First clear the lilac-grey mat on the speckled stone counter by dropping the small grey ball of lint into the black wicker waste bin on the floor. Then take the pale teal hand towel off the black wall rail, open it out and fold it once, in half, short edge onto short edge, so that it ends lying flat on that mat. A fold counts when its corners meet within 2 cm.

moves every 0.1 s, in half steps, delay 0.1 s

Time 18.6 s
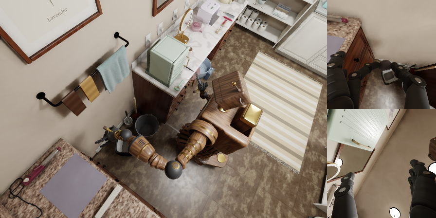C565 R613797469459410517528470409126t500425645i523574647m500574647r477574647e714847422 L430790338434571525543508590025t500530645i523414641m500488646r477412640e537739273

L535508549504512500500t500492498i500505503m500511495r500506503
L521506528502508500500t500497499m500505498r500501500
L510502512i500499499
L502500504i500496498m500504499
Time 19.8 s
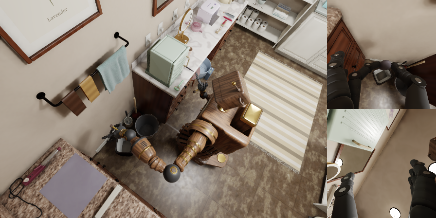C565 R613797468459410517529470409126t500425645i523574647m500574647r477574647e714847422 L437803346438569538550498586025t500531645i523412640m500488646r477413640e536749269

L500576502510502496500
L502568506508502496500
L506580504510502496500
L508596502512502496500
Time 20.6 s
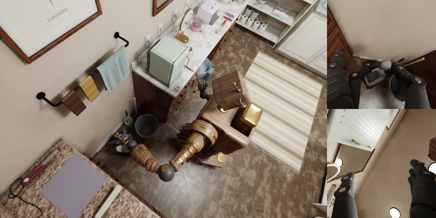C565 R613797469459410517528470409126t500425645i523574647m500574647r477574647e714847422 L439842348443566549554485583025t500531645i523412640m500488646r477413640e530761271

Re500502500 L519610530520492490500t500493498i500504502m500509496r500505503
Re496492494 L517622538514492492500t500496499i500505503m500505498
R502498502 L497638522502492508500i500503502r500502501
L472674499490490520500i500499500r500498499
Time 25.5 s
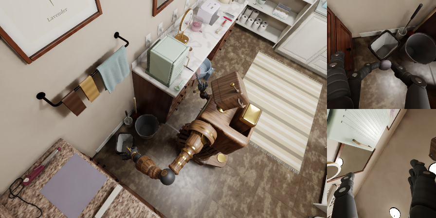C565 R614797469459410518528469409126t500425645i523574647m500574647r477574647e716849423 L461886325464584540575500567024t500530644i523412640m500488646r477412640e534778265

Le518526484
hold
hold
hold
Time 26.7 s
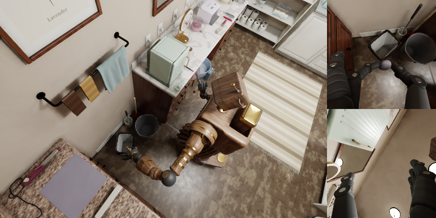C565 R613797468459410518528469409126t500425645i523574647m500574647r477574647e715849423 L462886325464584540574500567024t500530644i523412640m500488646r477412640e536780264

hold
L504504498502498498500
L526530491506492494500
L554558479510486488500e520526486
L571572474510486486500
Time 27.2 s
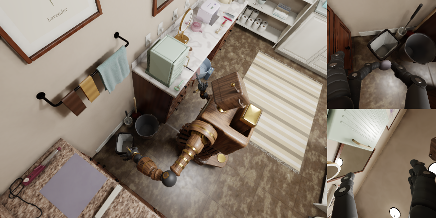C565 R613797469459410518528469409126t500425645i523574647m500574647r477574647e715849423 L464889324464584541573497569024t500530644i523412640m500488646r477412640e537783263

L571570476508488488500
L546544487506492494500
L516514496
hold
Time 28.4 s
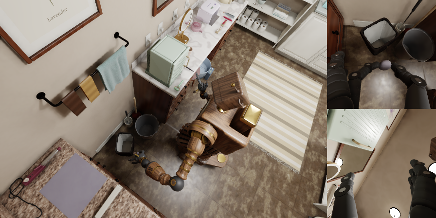C565 R613797468459410518528469409126t500425645i523574647m500574647r477574647e715849423 L478906321464582545566489574024t500530644i523412640m500488646r477412640e555806257

L451536539502496520500
L429532548503492522500
L417526548502490520500t500495499m500507497r500501500
L413524544500490516500t500494499i500501500m500508497r500503502
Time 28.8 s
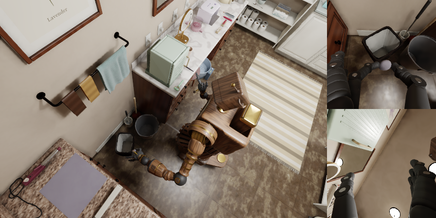C565 R613797468459410518528469409126t500425645i523574647m500574647r477574647e715849423 L468914329451574545565497576024t500530644i523412640m500488646r477412640e564832267

L413526544498488512500t500493499i500503501m500509496r500505503
L419534546498486508500i500504502m500511496r500506503
L429546550496484504500t500492499i500506503m500512495r500506503
L443558557494484498500i500507503
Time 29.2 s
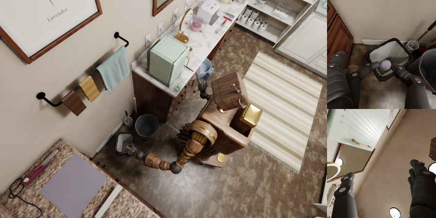C565 R613797468459410518528469409126t500425645i523574647m500574647r477574647e715849423 L449921339441570540559503581023t500530645i523415641m500489646r477417643e559848289

L459564563492482492500r500503502
L473568563492480488500t500492498i500503502m500512495
L491574562492478486500
L507574554490478484500
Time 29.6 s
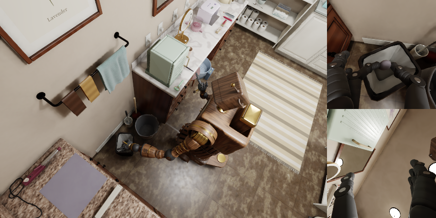C565 R613797468459410518528469409126t500425645i523574647m500574647r477574647e715849423 L439935353440574530548504588022t500529645i523421644m500489645r477421645e549854315

L515560534490480486500
L516540516492486490500
L510520504t500494499i500501500m500509497
Lt500497499i500499499m500505498r500499499
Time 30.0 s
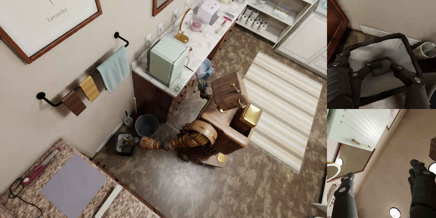C565 R613797468459410518528469409126t500425645i523574647m500574647r477574647e715849423 L442948361445581517536505593021t500529645i523422645m500490645r477422645e543852333

Li500495497r500495497
Li500493496m500505498r500493496
Li500493496r500493496
Li500495497
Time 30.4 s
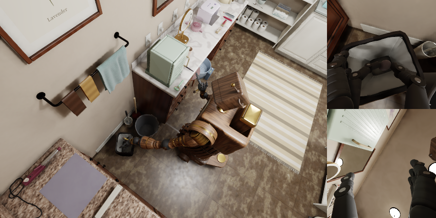C565 R613797468459410518528469409126t500425645i523574647m500574647r477574647e715849423 L442949361445582517536505593022t500530645i523418643m500489646r477418643e542852333

hold
L500500498
Li500498499r500498499
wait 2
Lt500497500m500503499
Lt500499500i500501500m500501500r500501500
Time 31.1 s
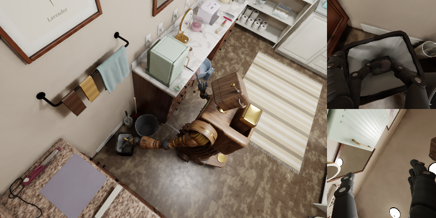C565 R613797468459410518528469409126t500425645i523574647m500574647r477574647e715849423 L442949361445582516536505593023t500530645i523412640m500489646r477412640e542852333

Lt500501500m500499500
Lt500503500m500498500
Lt500504500m500497500
Lt500506500i500498499m500493500r500498499
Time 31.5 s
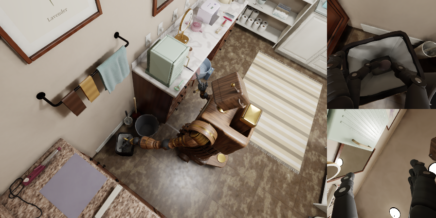C565 R613797468459410518528469409126t500425645i523574647m500574647r477574647e715849423 L442949361445582516536505593026t500531645i523414640m500487646r477414640e542852333

Lt500506500i500493496m500485500r500493496
Lt500503500i500492495m500486500r500491495
Lt500499500i500489493m500490500r500491494
Lt500496500i500491493r500491493
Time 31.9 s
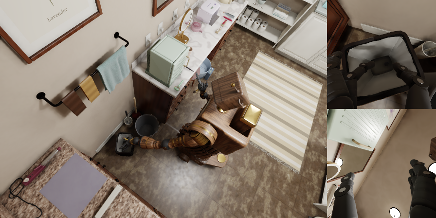C565 R613797468459410518528469409126t500425645i523574647m500574647r477574647e715849423 L442949361445582516536505593044t500537645i523408637m500475646r477407637e542852333

Lt500495500i500493495
Lr500495496
hold
hold
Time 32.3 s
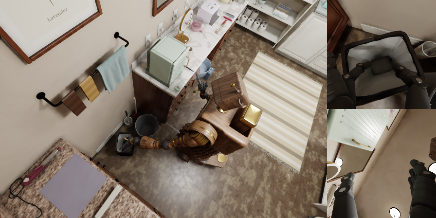C565 R613797468459410518528469409126t500425645i523574647m500574647r477574647e715849423 L442949361445582516536505593044t500533645i523398629m500471646r477399630e542852333

hold
hold
E500488
E500462
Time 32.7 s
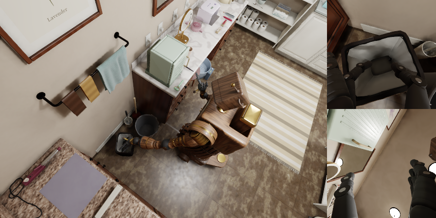C565 R613797468459410518528469409126t500425645i523574647m500574647r477574647e715849423 L442949361445582516536505593044t500532645i523398630m500470646r477397629e542852333

E500433
E499415
E499419
E499444
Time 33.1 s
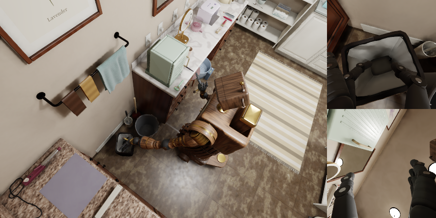C565 R613797468459410518528469409126t500425645i523574647m500574647r477574647e715849423 L442949361445582516536505593044t500532645i523398630m500470646r477397629e542852333

hold
hold
hold
hold
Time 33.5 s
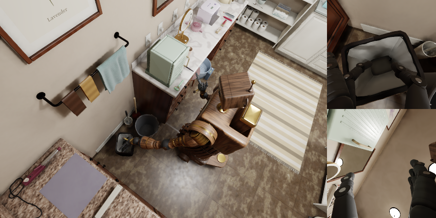C565 R613797468459410518528469409126t500425645i523574647m500574647r477574647e715849423 L442949361445582516536505593044t500532645i523398630m500470646r477397629e542852333

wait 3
Lt500505502i500503502m500494502r500503503
Lt500519504i500511508m500481503r500512509
Lt500533502i500518512m500471502r500521514
Lt500537498i500523513m500464498r500521512
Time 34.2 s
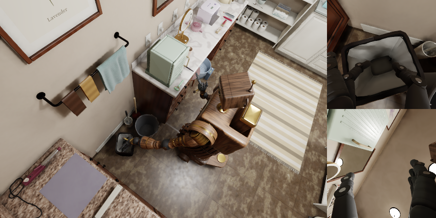C565 R613797468459410518528469409126t500425645i523574647m500574647r477574647e715849423 L442949361445582516536505593056t500537647i523402633m500463649r477401633e542852333

Lt500526497i500518510m500474497r500517509
Li500511505m500485497
Lt500508498
hold
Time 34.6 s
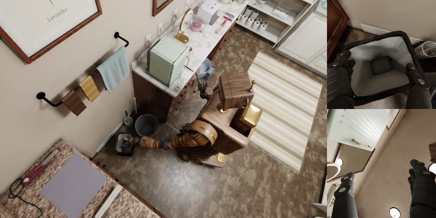C565 R613797468459410518528469409126t500425645i523574647m500574647r477574647e715849423 L442949361445582516536505593125t500571646i523424646m500428647r477424646e542852333

L500498500t500499499i500504500m500503500r500505500
L496486500506500504500t500489499i500511500m500512500r500513500
L494470500510500510500i500512500m500512500
L498448508518502516500t500490499i500511499m500511499r500511499
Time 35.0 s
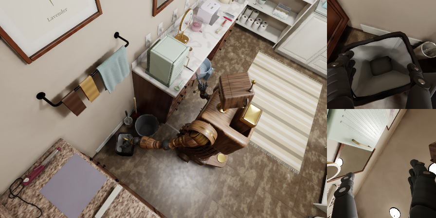C565 R613797468459410518528469409126t500425645i523574647m500574647r477574647e715849423 L442947361444581518536504593120t500570646i523432647m500432647r477432647e543853332

L504428520526504518500t500493500i500511500m500511500r500511500
L511418532530506519500t500494500i500512500m500511500r500512500
L517414542532506517500t500494500i500512500m500512500r500512500
L521414548534508513500t500493500i500512500m500511500r500512500
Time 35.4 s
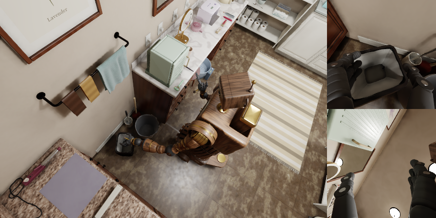C565 R613797468459410518528469409126t500425645i523574647m500574647r477574647e715849423 L442933365435569532538493592095t500560645i523447647m500447647r477447647e553857320

L523414550534508511500t500492500i500512500m500512500r500512500
L519414552534506509500t500491500i500512500m500512500r500512500
L517416556534504505500t500490500i500512500m500512500r500512500
L511416556536504503500t500489500i500512500m500512500r500512500
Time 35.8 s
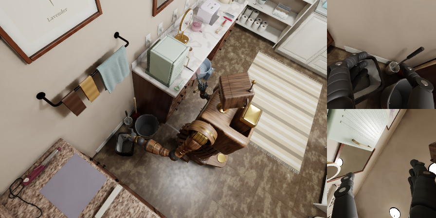C565 R613797468459410518528469409126t500425645i523574647m500574647r477574647e715849423 L447914376432554550543474586073t500552645i523461647m500461647r477461647e560859312

L505416556536502503500t500489500i500505500m500505500r500505500
L501414554536502503500t500490500i500505500m500505500r500505500
L501412552536502501500t500489500
L501412550536504501500i500501500m500501500r500501500
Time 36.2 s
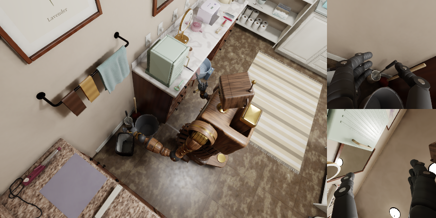C565 R613797468459410518528469409126t500425645i523574647m500574647r477574647e715849423 L448896389432537563545454576052t500540645i523471647m500471647r477471647e561859311

L501410548536504503500t500493498i500505499m500505499r500505499
L501408544536504503500t500497500i500501500m500501500r500501500
L503406542536504503500t500494499i500503500m500503500r500503500
L503406538534502503500t500485497i500506499m500506499r500506499
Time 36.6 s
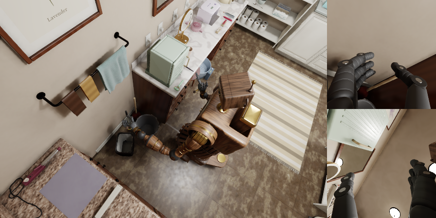C565 R613797468459410518528469409126t500425645i523574647m500574647r477574647e715849423 L448876399434518573548435560039t500532645i523475646m500475646r477474646e560859313

L503406536534502501500t500498500i500499500m500498500r500499500
L503402534536504501500i500497500m500497500
L503402530536504503500
L504402526534504503500
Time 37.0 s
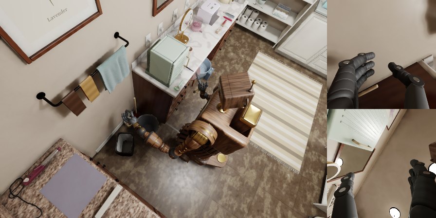C565 R613797468459410518528469409126t500425645i523574647m500574647r477574647e715849423 L449854407435498576549423540033t500526644i523475646m500475646r477475646e559859317

L504400524534504503500
L504398520536504501500r500499500
L504400518536504501500
L506400516536504501500
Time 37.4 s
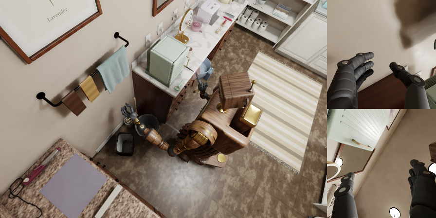C565 R613797468459410518528469409126t500425645i523574647m500574647r477574647e715849423 L449833413437477575551416517037t500528645i523473646m500474646r477474646e556859322

L504398514534504501500
L504396512534506501500
L504398512534506503500
L504400516534504505500
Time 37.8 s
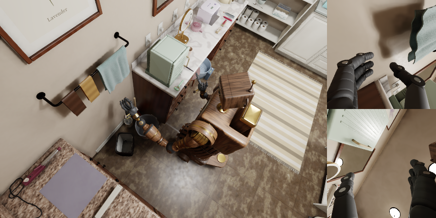C565 R613797468459410518528469409126t500425645i523574647m500574647r477574647e715849423 L450810416440458568551414493037t500529645i523473646m500474646r477473646e553858329

L502400520532504507500
L493408532528504511500
L487422542524502516500
L487442540518500516500
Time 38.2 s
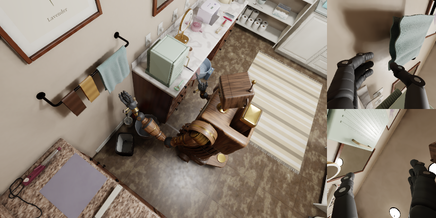C565 R613797468459410518528469409126t500425645i523574647m500574647r477574647e715849423 L450789420445440559555421472037t500529645i523473646m500474646r477473646e548855341

L491462530512498514500
L496480514508498508500
hold
L500498500
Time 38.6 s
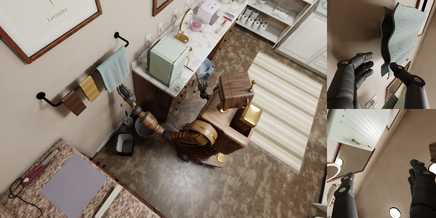C565 R613797468459410518528469409126t500425645i523574647m500574647r477574647e715849423 L448779427451429551563431464037t500529645i523473646m500474646r477473646e544850352

hold
hold
L500490500
L500478500
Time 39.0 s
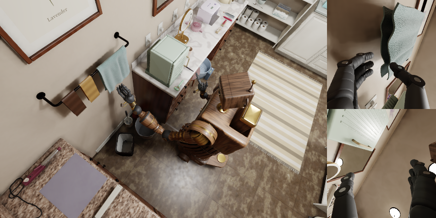C565 R613797468459410518528469409126t500425645i523574647m500574647r477574647e715849423 L448779427451429551563431464037t500529645i523473646m500474646r477473646e544850353

L500468500500500502500
L500464500
L500460498
L500460498
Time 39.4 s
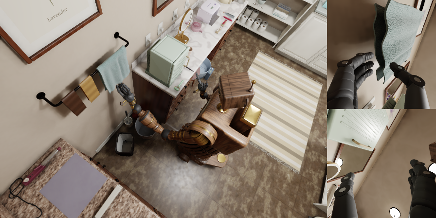C565 R613797468459410518528469409126t500425645i523574647m500574647r477574647e715849423 L448772427452429551563431464037t500529645i523473646m500474646r477473646e542849354

L500464500
L500470500
L500482500500500498500
hold
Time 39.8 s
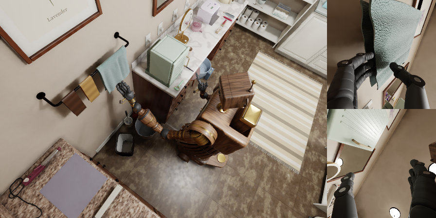C565 R613797468459410518528469409126t500425645i523574647m500574647r477574647e715849423 L448765427452429551563431464037t500529645i523473646m500474646r477473646e539846355

hold
Lt500497500i500503500m500503500r500503500
Lt500495500i500504500m500505500r500505500
Li500504500
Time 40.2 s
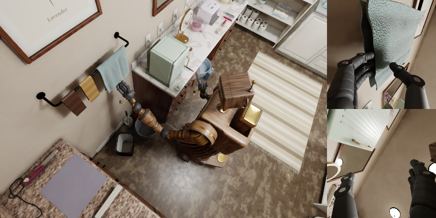C565 R613797468459410518528469409126t500425645i523574647m500574647r477574647e715849423 L448765427451429551562431464035t500527645i523475646m500475646r477474646e539846355

Lt500495500i500504500m500505500r500505500
Lt500495500i500504500m500504500r500505500
Li500504500m500505500r500505500
Lt500495500i500504500m500505500r500505500
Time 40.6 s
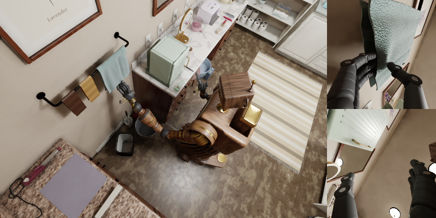C565 R613797468459410518528469409126t500425645i523574647m500574647r477574647e715849423 L448765427451429551562431464024t500522645i523479646m500480646r477480646e539846355

Lt500495500i500504500m500505500r500505500
Lt500495500i500504500m500505500r500505500
Lt500495500i500504500m500505500r500505500
Lt500495500i500504500m500505500r500505500
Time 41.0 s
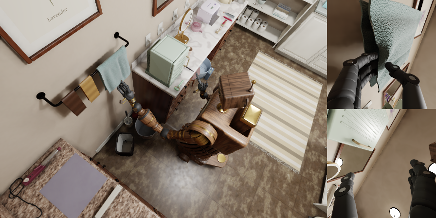C565 R613797468459410518528469409126t500425645i523574647m500574647r477574647e715849423 L448765427451429551562431464013t500517645i523484646m500486647r477486647e539846355

Lt500495500i500504500
Li500504500
Lt500491496i500505498m500505498r500505498
Lt500482491i500509496m500510496r500510496
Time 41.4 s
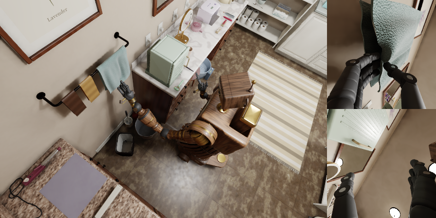C565 R613797468459410518528469409126t500425645i523574647m500574647r477574647e715849423 L448765427451429551562431464005t500512645i523488646m500490647r477490646e539846355

Lt500481490i500510496m500511496r500510496
Lt500487494i500505498m500509497r500506498
Lt500490495i500501500m500508497r500503499
Lt500492497i500498501m500507498r500501500
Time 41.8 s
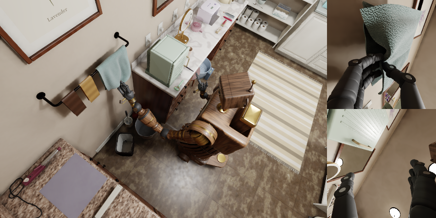C565 R613797468459410518528469409126t500425645i523574647m500574647r477574647e715849423 L448765427451429551562431464001t500508643i523496643m500490646r477496644e539846355

Lt500495498i500497502m500506499
Lt500496499m500505499r500500501
Lt500497499i500498501m500504499r500499501
Lt500498500i500498501
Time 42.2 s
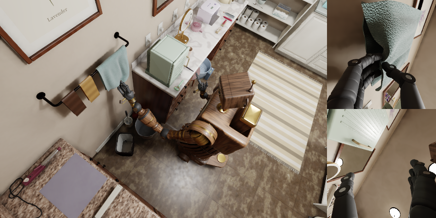C565 R613797468459410518528469409126t500425645i523574647m500574647r477574647e715849423 L448765427451429551562431464001t500509644i523493645m500490647r477495645e539846355

Lt500499500
hold
hold
Lt500499500
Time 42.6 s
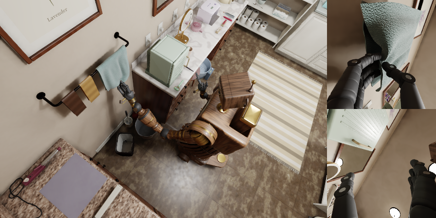C565 R613797468459410518528469409126t500425645i523574647m500574647r477574647e715849423 L448765427451429551562431464002t500510645i523491646m500490647r477494646e539846355

Lm500503499r500499501
Li500499501
hold
hold
hold
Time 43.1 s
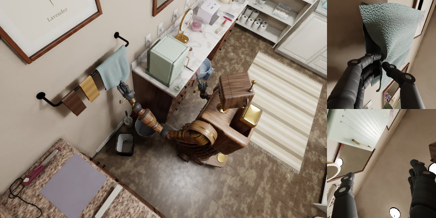C565 R613797468459410518528469409126t500425645i523574647m500574647r477574647e715849423 L448765427451429551562431464002t500510645i523490647m500490647r477493647e539846355

hold
hold
hold
hold
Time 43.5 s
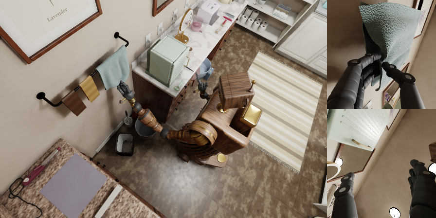C565 R613797468459410518528469409126t500425645i523574647m500574647r477574647e715849423 L448765427451429551562431464002t500510645i523490647m500490647r477493647e539846355

hold
L508480494502498500500
L520456488506496498500
L532432483512494498500
L538416479514494496500
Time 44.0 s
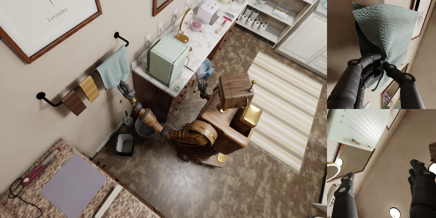C565 R613797468459410518528469409126t500425645i523574647m500574647r477574647e715849423 L450760425450429549563431464002t500510645i523490647m500490647r477493647e539846356

L534410479516492488500
L526406478516492482500
L518402484516494480500
L514396488514496482500
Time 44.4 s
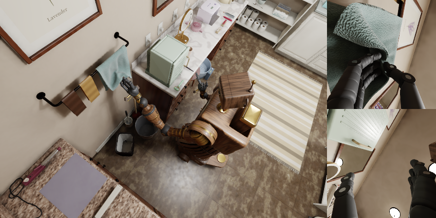C565 R613797468459410518528469409126t500425645i523574647m500574647r477574647e715849423 L456742421442428538559431459002t500510645i523490647m500490647r477493647e540844363

L516396490512498486500
L522398488512500490500
L526398486510500492500
L530400487510502494500
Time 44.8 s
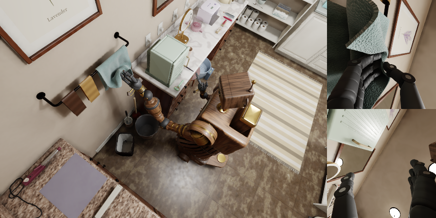C565 R613797468459410518528469409126t500425645i523574647m500574647r477574647e715849423 L460719418434431530552429453002t500510645i523490647m500490647r477493647e535832375

L532400485508502496500
L534402481506502498500
L536404477506502498500
L538406475506502500500
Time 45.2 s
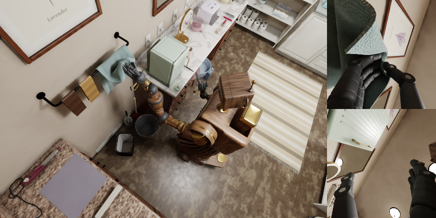C565 R613797468459410518528469409126t500425645i523574647m500574647r477574647e715849423 L467698415432432527549430448002t500510645i523490647m500490647r477493647e531818383

L536404477504502500500
L532402477502502498500t500499500r500502499
L528400479m500504499
L524398482498500498500
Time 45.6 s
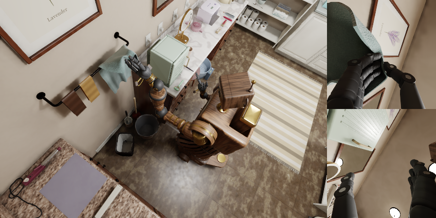C565 R613797468459410518528469409126t500425645i523574647m500574647r477574647e715849423 L474677410432432526548431445003t500510645i523490647m500490647r477492647e526801388

L520396486496500496500
L520396488496502494500
L522396486494502492500i500501500
L526398484494500490500
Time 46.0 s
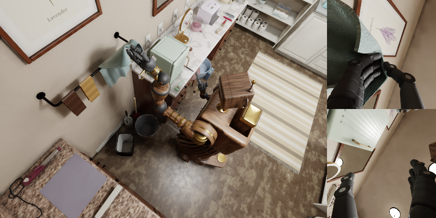C565 R613797468459410518528469409126t500425645i523574647m500574647r477574647e715849423 L478655407430434527545429446002t500511646i523490647m500491648r477492647e523778389

L532400479494500490500
L539404473496500490500
L545410467496500488500
L551414463496500488500
